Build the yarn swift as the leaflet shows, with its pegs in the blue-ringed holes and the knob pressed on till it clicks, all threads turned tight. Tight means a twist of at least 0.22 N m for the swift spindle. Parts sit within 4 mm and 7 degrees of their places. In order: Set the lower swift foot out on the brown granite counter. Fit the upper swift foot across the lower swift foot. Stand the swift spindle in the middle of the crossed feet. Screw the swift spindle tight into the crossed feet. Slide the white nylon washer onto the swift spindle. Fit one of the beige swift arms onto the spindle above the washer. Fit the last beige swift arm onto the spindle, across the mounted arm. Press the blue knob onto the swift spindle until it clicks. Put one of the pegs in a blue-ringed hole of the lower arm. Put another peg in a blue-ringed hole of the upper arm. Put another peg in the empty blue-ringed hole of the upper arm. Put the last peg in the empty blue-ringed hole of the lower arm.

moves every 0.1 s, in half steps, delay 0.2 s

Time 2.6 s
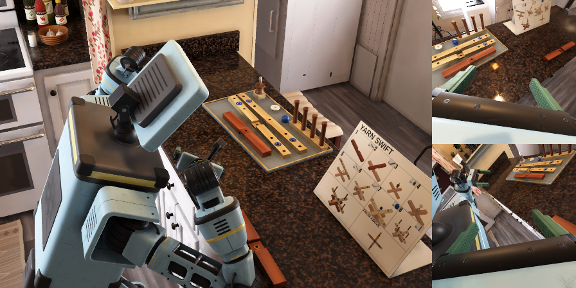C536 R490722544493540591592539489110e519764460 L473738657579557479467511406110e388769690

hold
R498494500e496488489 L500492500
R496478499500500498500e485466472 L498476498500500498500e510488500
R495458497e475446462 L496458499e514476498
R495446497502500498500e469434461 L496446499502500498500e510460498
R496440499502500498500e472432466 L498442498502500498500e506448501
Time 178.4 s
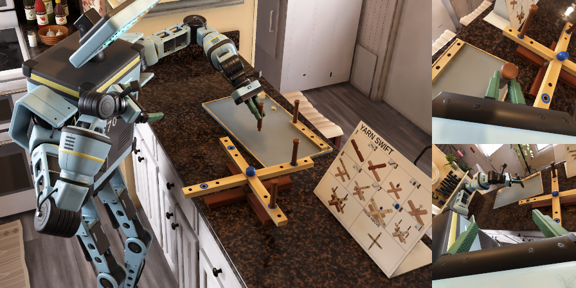C536 R453702586552540575565538434110e400739501 L544761659549568446426500433017e481717756

L473494483500514502500
L488496492
hold
L500502500
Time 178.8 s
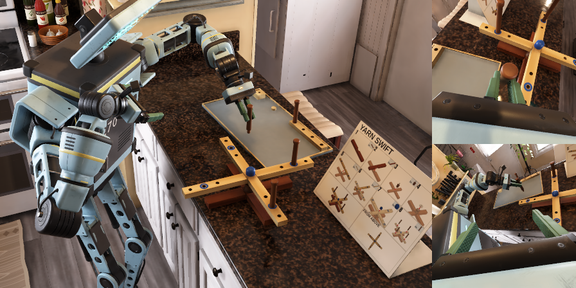C536 R453702586552540575565538434110e401739501 L534759652539568439416500446017e481716756

hold
L493500493
L480502479
L465504464500500498500
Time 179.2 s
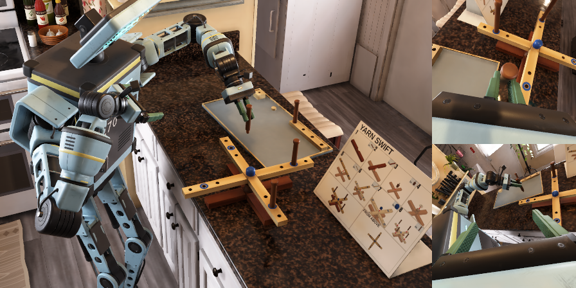C536 R453702586552540575565538434110e400739501 L534759652539569438415500447017e482716756

L455504451
L452502450498500500500
L457502453498500500500
L463508462
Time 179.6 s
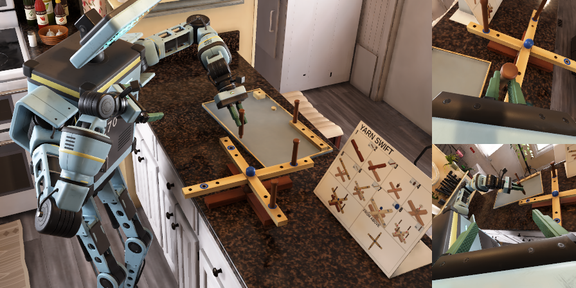C536 R453702586552540575565538434110e400739501 L527759645539568439415501447017e485715752

L472514470e520498474
L482520481e513500483
L490520492
L496518499
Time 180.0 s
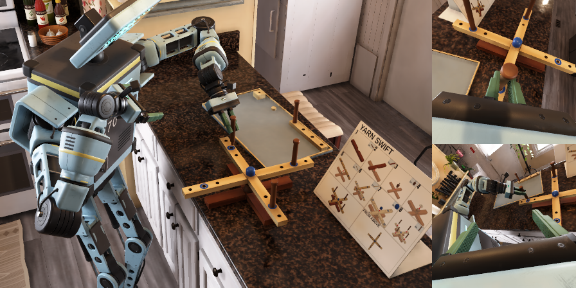C536 R453702586552540575565538434110e400739501 L519762636539568438415500447017e490715747

hold
hold
hold
L500500502
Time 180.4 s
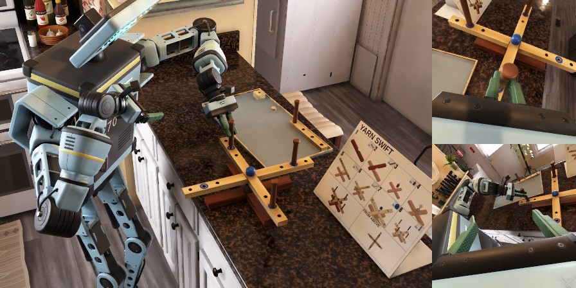C536 R453702586552540575565538434110e400739501 L518764636539568438415500447017e491716745

L501502504
L501504504
L500506502
L500508500
L500508500
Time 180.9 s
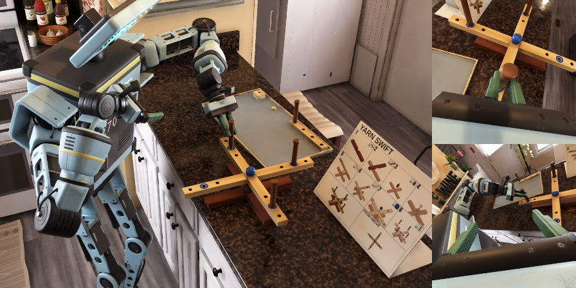C536 R453702586552540575565538434110e400739501 L518765636539568438415500447017e491716746

L500508500
L500510500
L500510500
L500510500
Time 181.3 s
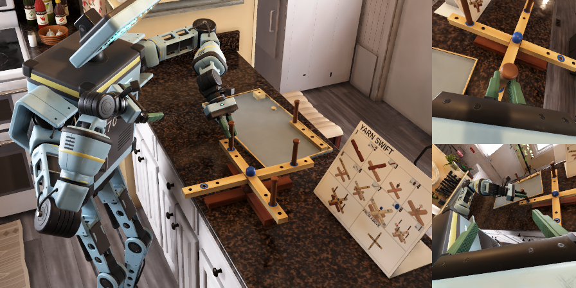C536 R453702586552540575565538434110e400739501 L518766636539568438415500447017e491717746

L500508500
L500510500
L500508500
hold
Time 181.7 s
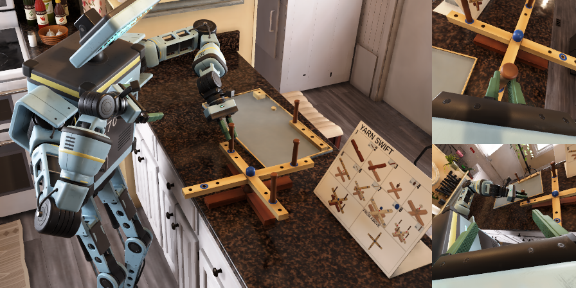C536 R453702586552540575565538434110e400739501 L518768636539568438415500447017e491718746

L500500500
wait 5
L500492500
L500484502
L500478502
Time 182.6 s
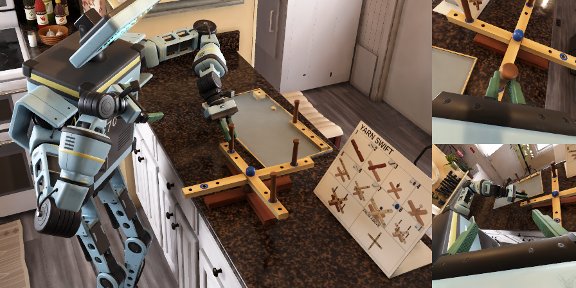C536 R453702586552540575565538434110e400739501 L518769636539568438415500447017e491718745

L500478502
L502482500
L502488502
hold
